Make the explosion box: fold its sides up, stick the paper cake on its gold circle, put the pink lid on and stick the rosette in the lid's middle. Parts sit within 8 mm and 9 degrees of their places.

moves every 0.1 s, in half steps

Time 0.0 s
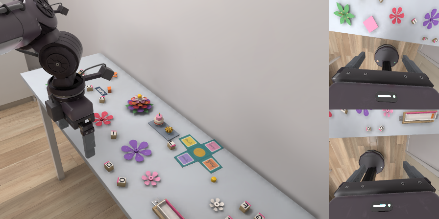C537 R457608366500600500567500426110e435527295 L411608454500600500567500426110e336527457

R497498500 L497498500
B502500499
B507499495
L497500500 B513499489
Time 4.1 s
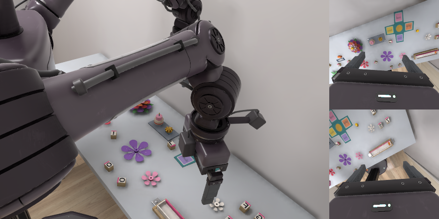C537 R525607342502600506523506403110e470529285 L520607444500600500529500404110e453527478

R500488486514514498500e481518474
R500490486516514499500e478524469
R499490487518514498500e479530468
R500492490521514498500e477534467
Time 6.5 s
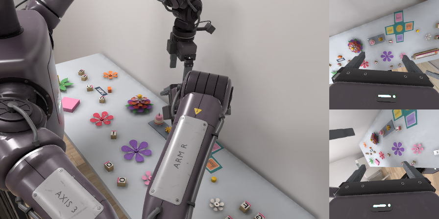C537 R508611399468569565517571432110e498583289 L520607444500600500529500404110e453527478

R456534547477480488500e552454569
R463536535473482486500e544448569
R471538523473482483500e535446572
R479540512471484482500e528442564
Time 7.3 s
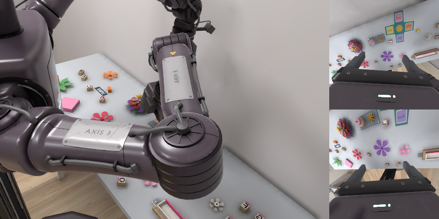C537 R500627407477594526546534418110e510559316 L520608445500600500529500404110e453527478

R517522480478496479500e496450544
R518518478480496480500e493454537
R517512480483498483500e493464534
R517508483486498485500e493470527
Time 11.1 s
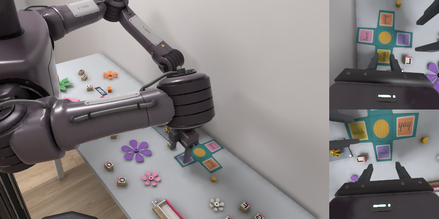C537 R526668414500600500553500415066e513563349 L537671440526588459415500447033e460570497

hold
hold
hold
R500520497 L500510497
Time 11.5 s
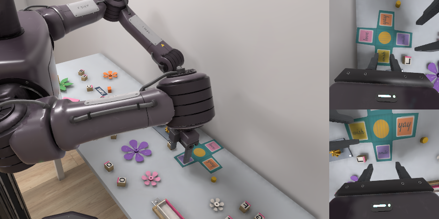C537 R526668414500600500553500415066e513563349 L537671440526588459415500447033e460570497

R500540497 L502518497
R497542498 L501518498
R498532499e504534505 L500514500
R498520499
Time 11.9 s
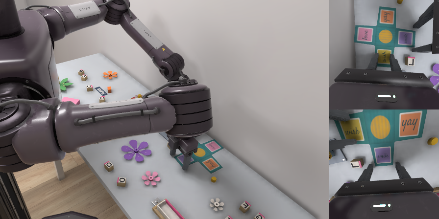C537 R526676414500600500553500415066e513569350 L538675440526588459415500447033e461572496

R497512498 L497502498
R497506498
hold
hold
R497504498500500500487
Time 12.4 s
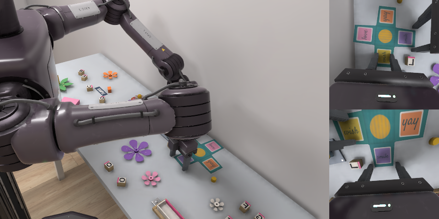C537 R526677414500600500553500415066e514570350 L537675440526588459415500447033e461572496

hold
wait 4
R497504498500500500497
hold
hold
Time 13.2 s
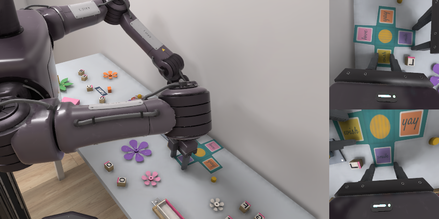C537 R526677414500600500553500415055e514570350 L537675440526588459415500447033e461572496

R492500494500504500500 L496496495500504500500
R484498491500508500500 L493496490500508500500
R478496489500512500500 L487496483500510500500
R473496486500512500500 L485498480500512500500
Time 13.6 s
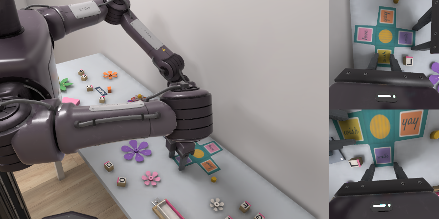C537 R524677413500600500548500413055e514571348 L536675438524587458413500451033e461572496

R475498487500512500500 L487498483500512500500
R481500492500510500500 L490500486500510500500
R491500496 L494500491500506500500
hold
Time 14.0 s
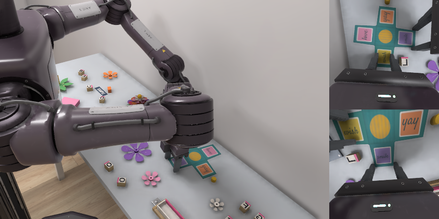C537 R520677411500600500543500410055e514571346 L534675436521587456410500457033e462571495

R497498498
hold
L498498499
R498500499 L498502499
R498502499 L500508497
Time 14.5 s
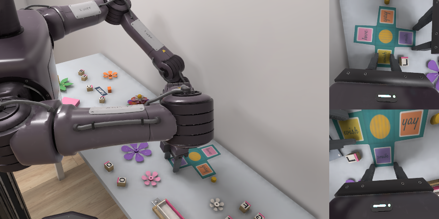C537 R520677411500600500543500410055e514571346 L534675436520587456409500458033e462572495

R498500499
R500494497 L500504497
R500488497
R500482500
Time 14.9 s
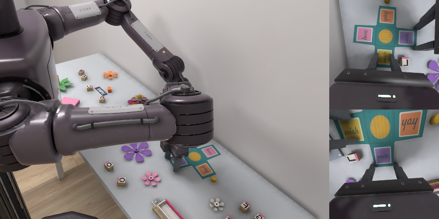C537 R520676411500600500543500410055e514571346 L535676435520587456409500458033e463572494

R504478501
R506472502
R514468505
R517468507
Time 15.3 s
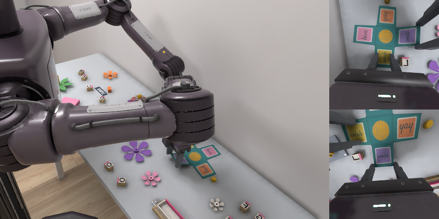C537 R521670412500600500543500410055e514568346 L535676435521587456409500458033e463572494

R522472511
R526474511e496484517 L497506498
R528480513
R523488512500500500511 Le502514497
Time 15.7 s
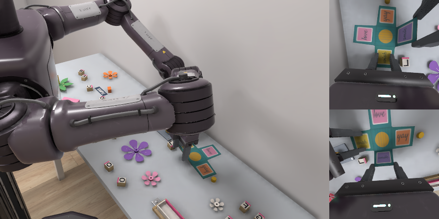C537 R527665414500600500543500410055e513565348 L535676435521587456410500457033e463572494

R514494505
R504500501 L497506498500500500500
hold
hold
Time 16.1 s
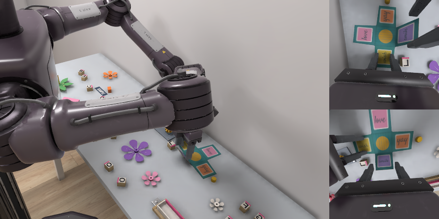C537 R529664415500600500543500410062e513565349 L535676435521587456409500457033e462573495

hold
R493498495500500500464
R475496487
R455494477
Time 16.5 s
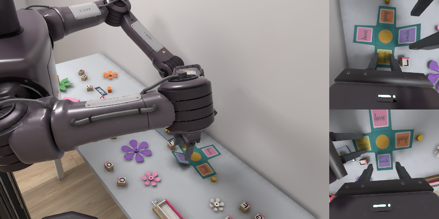C537 R527664415500600500543500410066e513565348 L535676435521587456409500457033e462573495

R450500474
R458506480
R475508487e501500491
hold
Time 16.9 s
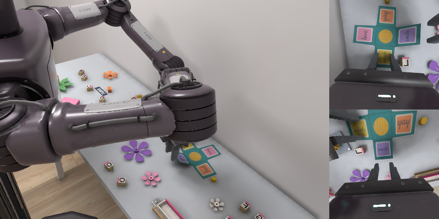C537 R518665410500600500543500410030e514565343 L535676435521587456409500457033e462573495

hold
hold
R500508497500500500484
R498516496
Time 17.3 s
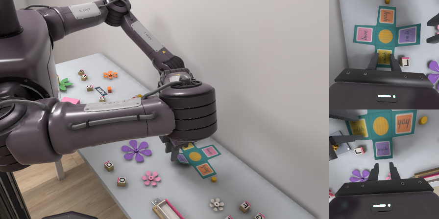C537 R518665410500600500543500410030e514565343 L535676435521587456409500457033e462573495

R500524497500498500500
R503524500
R515506506
R528484513
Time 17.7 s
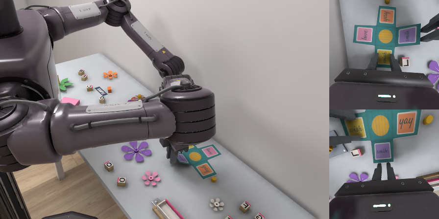C537 R520670411500600500544500410014e514567345 L535676435521587456409500457033e462573495

R532480513
R536488516
R542490520
R551490524e493494534
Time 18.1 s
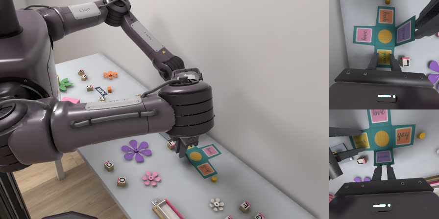C537 R528666415500600500543500410014e513566349 L535676435521587456410500457032e462573495

R550498523
R545506520501500498500
R537518517
R531528512
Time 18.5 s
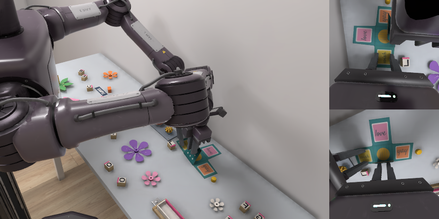C537 R538668420500600500543500410014e512568356 L535676435521587456410500457032e462573495

R521530508
R514530505
R508524503
R502518501
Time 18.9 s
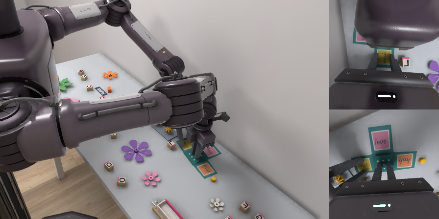C537 R542674421500600500543500410014e511573361 L535676435521587456410500457032e462573495

R500510497
hold
hold
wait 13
R498500496
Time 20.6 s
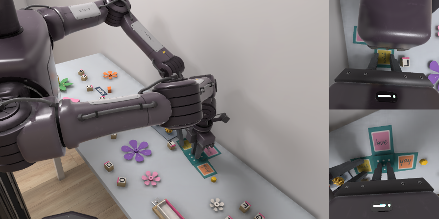C537 R542675422500600500543500410014e511574361 L535676435521587456410500457032e462573495

R496488495
R495472494
R489456492
R484446491e501466488
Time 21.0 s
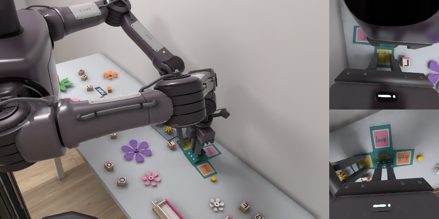C537 R541670421500600500543500410014e512570358 L535676435521587456410500457032e462573495

R481442489e500458483 L494496498
R484442491500500500540 L496486499502498501500
R514454505502500497540 L497474500
R550470523503500492540 L498468499
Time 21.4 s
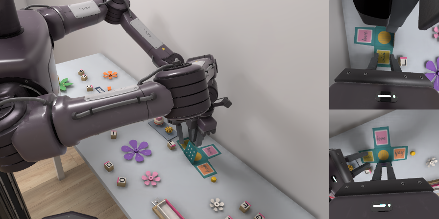C537 R540658420501600501543500410014e511562355 L534673435521588456410500457033e461571496

R570490533505500489540 L498480499
R575508536508500486540 L500492500
R570526533507500483540
R562538527507500483528
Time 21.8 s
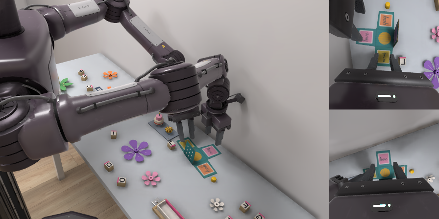C537 R558661429512599506543500410060e509567364 L535670436521588456410500456033e461570496

R543540519508500486500
R525536510505500489500
R509520501
R500506497
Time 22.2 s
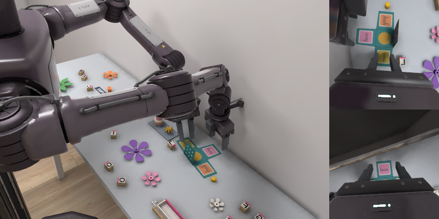C537 R563667432518598508543500410066e508573368 L535670436521588456410500457033e461570496

R498500496501500498500
hold
R497498498
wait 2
R496498495
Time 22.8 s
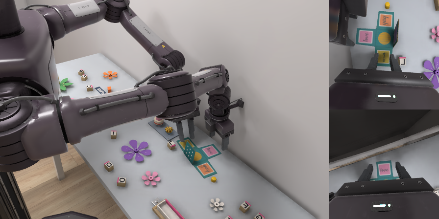C537 R563667432519598509543500410066e508573368 L535670436521588456410500457033e461570496

hold
hold
hold
R498518499 L500510500
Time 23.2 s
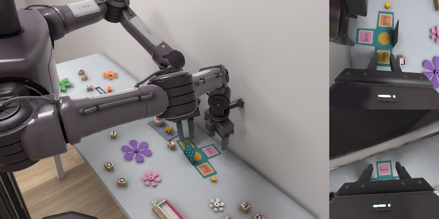C537 R563667432519598509543500410066e508573367 L535671436521588456410500457033e461570496

R500538503500498500500 L500520500500498500500
R499542502 L500520500
R498530499 L500512500
R497520498 L498506499
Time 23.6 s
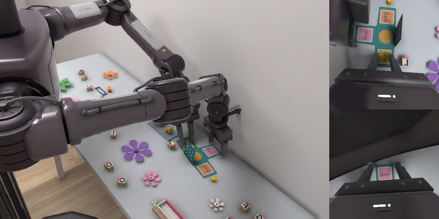C537 R563675432518598509544500410066e507579370 L535674436521587456410500456033e462573496

R495512497
R496504495
hold
L498500499
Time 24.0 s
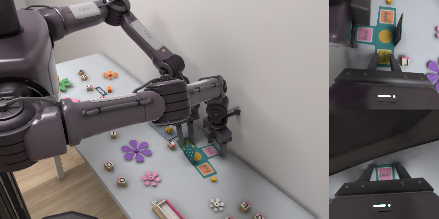C537 R563676432519598509544500410066e506580371 L535675436521587457410500456033e462573496

R496502495500500500487
hold
hold
hold
hold
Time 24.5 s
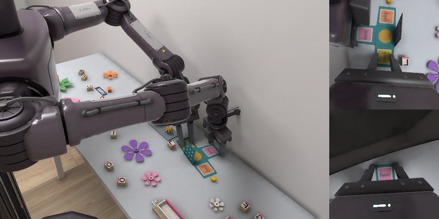C537 R563676433519598509544500410058e507580371 L535675436521587457410500456033e462573496

hold
hold
R499502494500500500497
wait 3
L500502497
R496500495 L500506497
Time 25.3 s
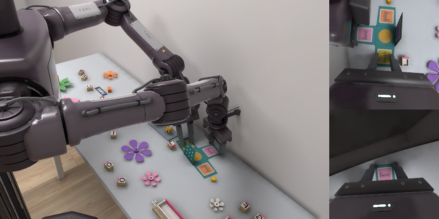C537 R563676432519598509544500410055e506580371 L535675436521587457410500456033e462573495

R496496495 L500506497
R496492495 L500504497
R496486495
R495482494
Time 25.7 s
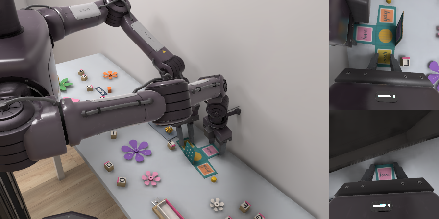C537 R563675432519598509544500410055e507579370 L535676436521587456410500456033e462574495

R492476494
R490472493
R484470491
R479468488 L500504497
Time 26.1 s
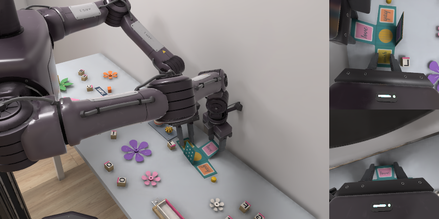C537 R562670432519598509544500410055e509575366 L535676436521587456410500456033e462574495

R473472486
R472476485 L500506497
R470482483
R474488484500500500511
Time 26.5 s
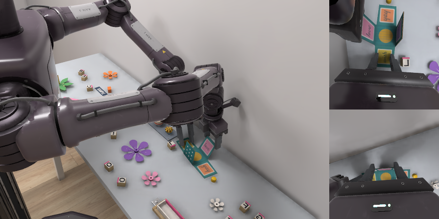C537 R556664429519598509544500410055e511570360 L535676436521587456410500456033e462574495

R485494490
hold
hold
hold
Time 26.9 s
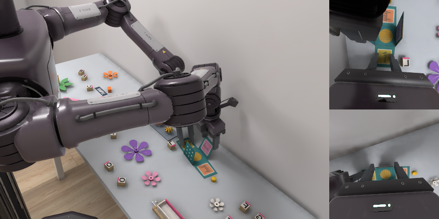C537 R554664428519598509544500410065e512569358 L535676436521587456410500456033e462574495

hold
R503498500500500500464
R522496511502500497500
R540494519505500493500
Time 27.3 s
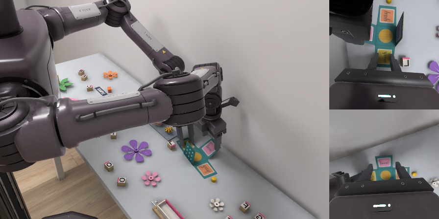C537 R556663429520598510544500410066e511570359 L535676436521587456410500456033e462574495

R546500521504500491500
R540506519503500492500
R523506509503500495500
hold
